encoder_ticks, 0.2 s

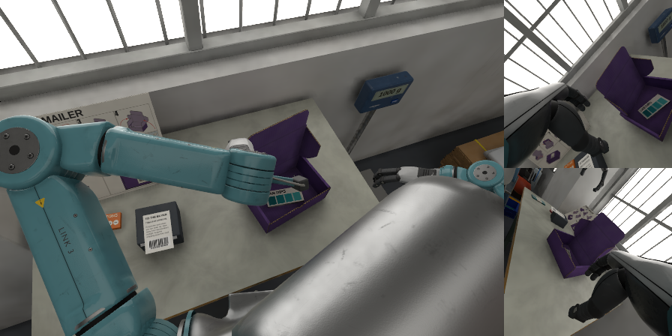R joints 39 84 -54 105 132 -40 -73, 412 -331 159, 13 23 -97, 46 85 26, 66, tips 15 6 125, 21 87 126, 4 87 125. L joints 116 32 -88 136 75 -100 109, 376 98 349, 3 0 -100, -99 -12 -3, 74, tips 15 -2 124, 21 -91 125, 4 -91 125. Torso joints 351. Base. Camera 71 128 881, 52 -8 -85, -9 -100 5
2489,3004,1430,3242,3548,1593,1222,66,15,6,125,21,87,126,4,87,125,3368,2413,1049,3600,2904,912,3287,74,15,-2,124,21,-91,125,4,-91,125,351,0,0,2048

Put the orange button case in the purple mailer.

2490,3005,1430,3244,3547,1594,1224,66,15,6,125,21,87,126,4,88,126,3324,2505,1011,3578,2821,966,3184,74,15,-2,124,21,-91,125,4,-92,125,351,0,0,2048
